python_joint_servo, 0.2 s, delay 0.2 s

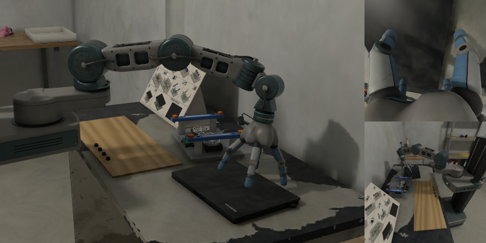R joints 10 31 75 40 21 72 -13, 563 -397 41, -18 1 -98, 67 -73 -12, 160, tips 0 -93 157, 94 0 158, 0 93 158, -93 0 157. Torso joints 577. Base. Camera -330 -1392 641, 52 80 -32, 84 -54 1
arm.servo_j([0.173, 0.543, 1.306, 0.696, 0.365, 1.259, -0.232])
arm.gripper.move(0.160)
arm.move_thumb(0.000, -0.093, 0.157)
arm.move_index(0.094, 0.000, 0.158)
arm.move_middle(0.000, 0.093, 0.158)
arm.move_ring(-0.093, 0.000, 0.157)
torso.move(0.577)
base.move(0.000, 0.000, 0.000)

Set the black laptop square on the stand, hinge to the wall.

arm.servo_j([0.117, 0.632, 1.300, 0.741, 0.327, 1.213, -0.224])
arm.move_middle(0.000, 0.094, 0.158)
